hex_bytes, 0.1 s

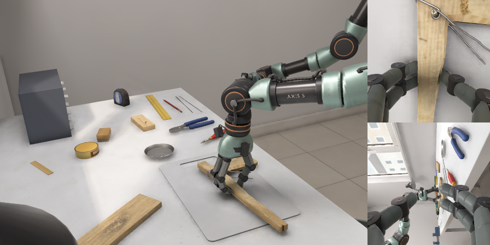R 180 454 1339, -58 0 -81, 0 100 0, 30, tips 0 -24 145, 12 23 147, -12 23 147. L 92 518 814, -7 100 3, 88 5 47, 25, tips 0 22 145, 12 -20 147, -12 -19 146. Camera 1302, -2 39 92, 100 6 0

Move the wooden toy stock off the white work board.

800800800800800800C2E80080080080080080080080080081C8057B4800800800EC0800800800800800800800800800
